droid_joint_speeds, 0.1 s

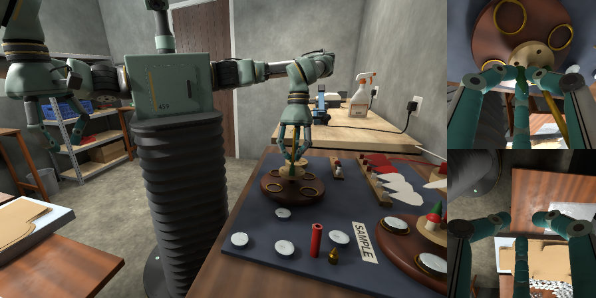R joints 118 60 -96 130 -107 117 -84, 350 -268 243, 0 0 -100, 41 -91 0, 31, tips 0 -23 146, 20 12 147, -20 12 146. L joints 102 76 -105 136 -119 84 50, 367 297 111, 17 -18 -97, 96 24 13, 11, tips 0 13 146, 12 -7 147, -11 -6 147. Torso joints 343. Base. Camera 832 -74 352, -89 29 -35, 33 94 -6

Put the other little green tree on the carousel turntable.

[0.00, 0.00, 0.00, 0.00, 0.00, 0.00, 0.00, 0.79, 0.000, 0.000, 0.000, 0.000, 0.000, 0.000, 0.000, 0.000, 0.000, -0.09, -0.02, -0.03, -0.01, -0.07, -0.08, 0.05, 1.00, 0.000, 0.000, 0.000, 0.000, 0.000, 0.000, 0.000, 0.000, 0.000, 0.000, 0.000, 0.000, 0.00]
